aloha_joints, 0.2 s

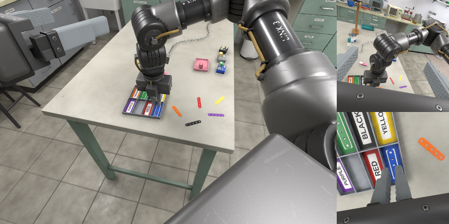R joints 110 35 -117 109 -73 6 28, 518 -285 50, 6 -6 -100, -73 -68 0, 9. L joints 97 18 -51 135 -62 -32 -39, 410 -86 415, 40 -91 -11, -91 -41 7, 110. Torso joints 620. Camera 114 -46 514, 54 -39 -75, -59 -81 0
[1.701, 0.307, -0.891, 2.357, -1.078, -0.562, -0.687, 1.00, 1.924, 0.618, -2.044, 1.895, -1.272, 0.113, 0.488, 0.08, 0.620]

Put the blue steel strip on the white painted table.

[1.697, 0.307, -0.891, 2.358, -1.076, -0.565, -0.691, 1.00, 1.923, 0.619, -2.047, 1.897, -1.268, 0.110, 0.487, 0.09, 0.621]
